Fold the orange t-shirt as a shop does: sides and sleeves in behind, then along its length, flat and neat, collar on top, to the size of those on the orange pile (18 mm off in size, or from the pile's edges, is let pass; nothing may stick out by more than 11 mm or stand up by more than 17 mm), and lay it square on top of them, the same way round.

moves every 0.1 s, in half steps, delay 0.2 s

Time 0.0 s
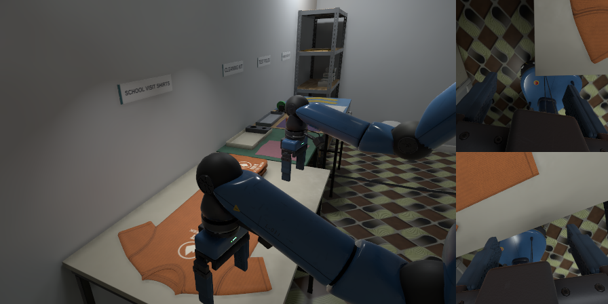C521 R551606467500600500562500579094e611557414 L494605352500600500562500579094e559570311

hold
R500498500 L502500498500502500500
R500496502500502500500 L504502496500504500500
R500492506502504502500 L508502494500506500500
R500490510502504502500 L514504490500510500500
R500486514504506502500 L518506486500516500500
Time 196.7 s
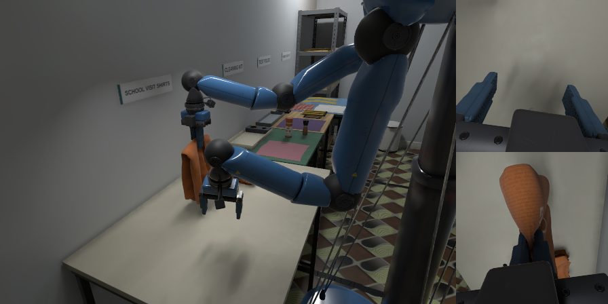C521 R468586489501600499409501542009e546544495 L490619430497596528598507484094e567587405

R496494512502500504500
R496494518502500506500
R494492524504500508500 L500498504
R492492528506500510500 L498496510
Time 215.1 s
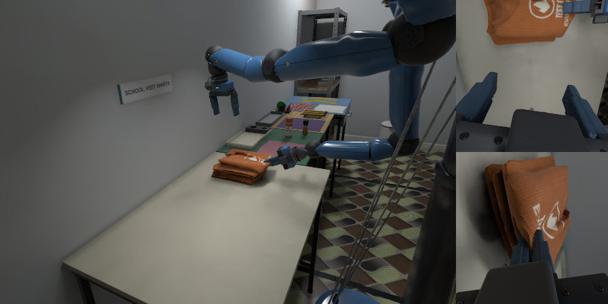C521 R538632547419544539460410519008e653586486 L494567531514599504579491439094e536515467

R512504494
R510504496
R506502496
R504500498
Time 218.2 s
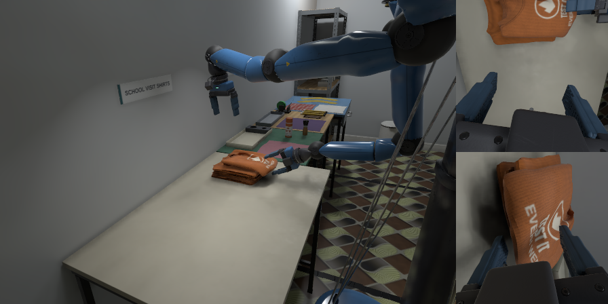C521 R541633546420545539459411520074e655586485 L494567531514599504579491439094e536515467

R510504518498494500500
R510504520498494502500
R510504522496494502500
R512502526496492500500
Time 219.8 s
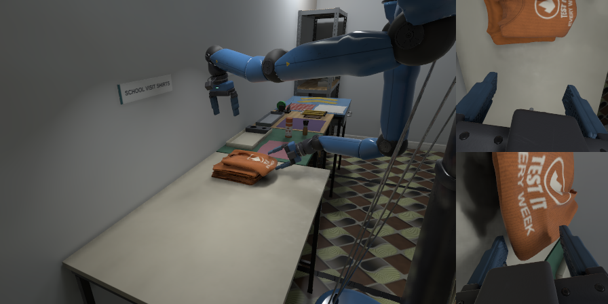C521 R547635563414546522458412520074e643588487 L494567531514599504579491439094e536515467

L502500500
L502502498502500502500
L504508498504500504500
L504512496506498504500
L506514496508498506500
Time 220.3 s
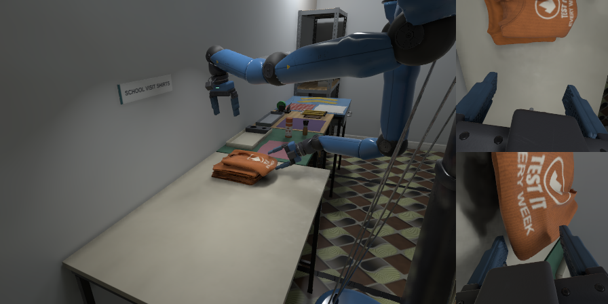C521 R547635563414546522458412520074e643588487 L494568531513599505579493439094e536517466

L508518494510498508500
L510522494512498508500
L512524494512498508500
L512526492514498510500
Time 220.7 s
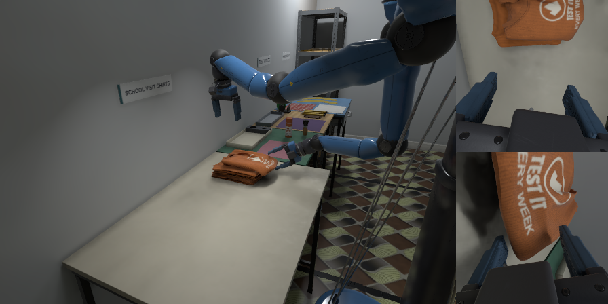C521 R547635563414546522458412520074e643588487 L496572530507599513580502440094e540535462

L514530492516498512500
L516534490516498514500
L518534490516498514500
L518536490518498514500
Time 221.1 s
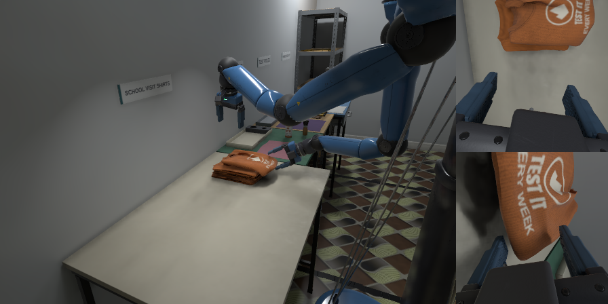C521 R547635563414546522458412520074e643588487 L498578529499597523580514442094e544547457

L520538490520498516500
L524540488520498516500
L528542488520498516500
L530542488520498518500
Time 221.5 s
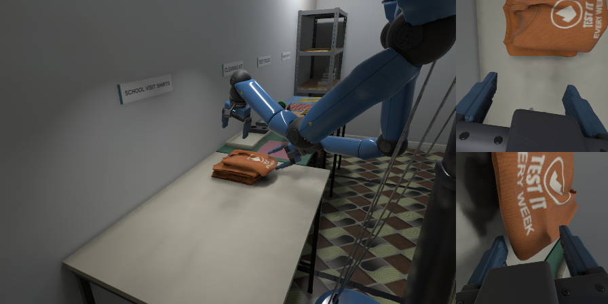C521 R547635563414546522458412520074e643588487 L503586526487592536578532447094e553562448

L534542490520498518496
L538544490520500518500
L542544490520500518500
L546544490520500516500
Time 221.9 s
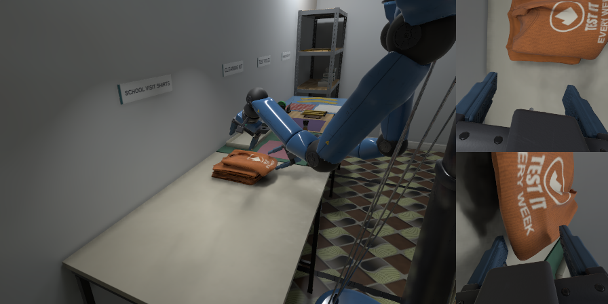C521 R547635563414546522458412520074e643588487 L509595524475583550574550454094e565575436

L550544490518500516500
L552546490518500518500
L554544492518502518497
L554544494516502516500
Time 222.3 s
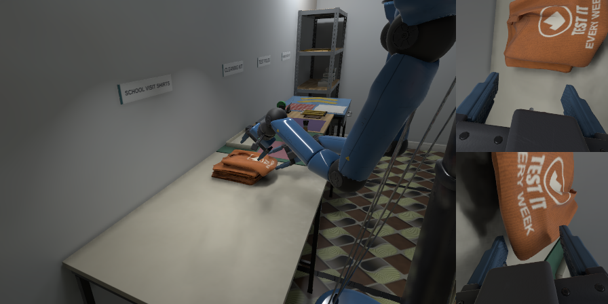C521 R547635563414546522458412520074e643588487 L520605522465571561566565462090e577584421

L552542498516502514500
L548542500514502514500
L542540504512502514500
L534538508510502512500
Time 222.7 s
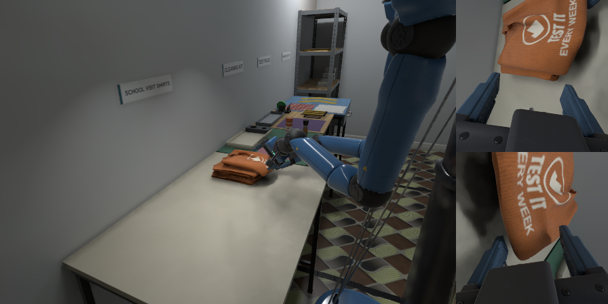C521 R547635563414546522458412520074e643588487 L531615521458559569557576470087e587587408

L526534510510500510497
L518532514508500510500
L512532516506502510500
L504530520506502508500
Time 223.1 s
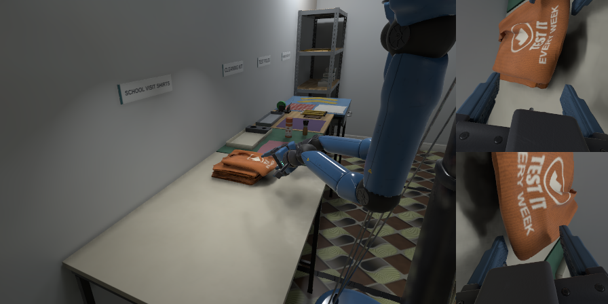C521 R547635563414546522458412520074e643588487 L538623523453549574550583476086e590588404

L496526522504502506500
L488522524504500506500
L484520524
L482518524502500502500
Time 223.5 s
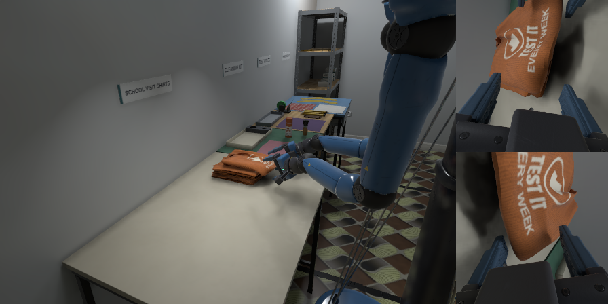C521 R547635563414546522458412520074e643588487 L539629527451543576544587479084e589588407

L484516522500500502500
L486512520
L488508518
L492508514
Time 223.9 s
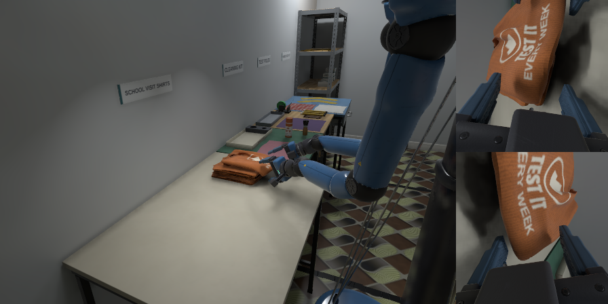C521 R547635563414546522458412520074e643588487 L535633533450542576542588479084e587586414

L494506510
L496504506
L496500504
hold
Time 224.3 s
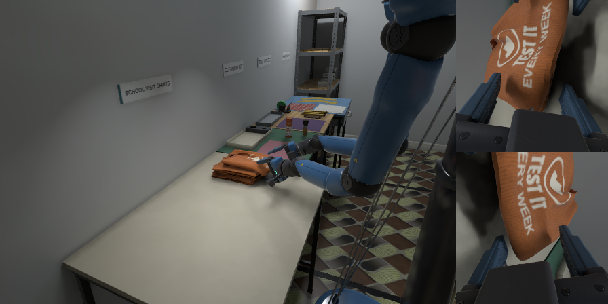C521 R547635563414546522458412520074e643588487 L533635535450542576542588479084e585585418

hold
hold
R500500500500500500480 L500500500500500500476
hold
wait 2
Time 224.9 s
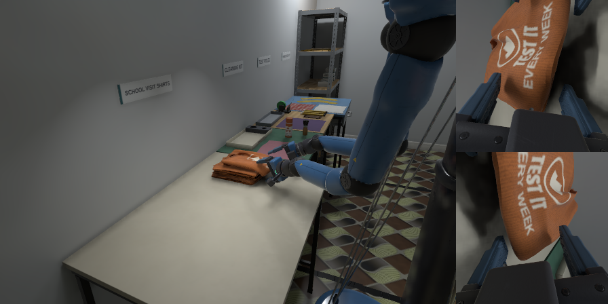C521 R547635563414546522458412520074e643588487 L533635536450542576542588479084e585585419

hold
hold
hold
hold
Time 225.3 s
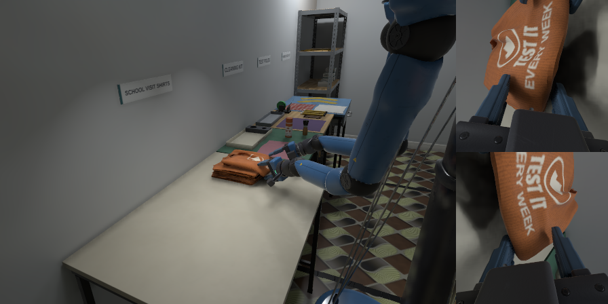C521 R547635563414546522458412520054e643588487 L533635536450542576542588479060e585585419

R500500500500500500479 L502500500500500500476
hold
L500500500
hold
hold
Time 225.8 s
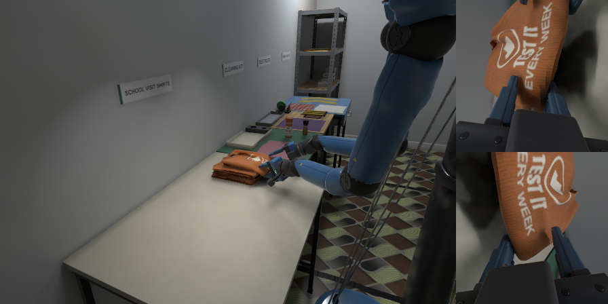C521 R547635563414546522458412520054e643588487 L533635536450542576542588479036e585585419

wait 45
R500498500500500500490 L500500500500500500490
R500498500500500500490 L500500500500500500490
R500500500500500500490 L500498500500500500490
hold
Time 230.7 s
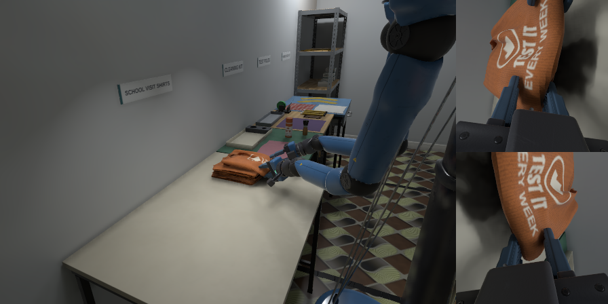C521 R547635563414546522458412520033e643588487 L533635536450542576542588479036e585585419

R500500500500500500490 L500500500500500500490
R500498500500500500490 L500500500500500500490
R500498498500500500493 L500500500500500500490
R500500498500500500493
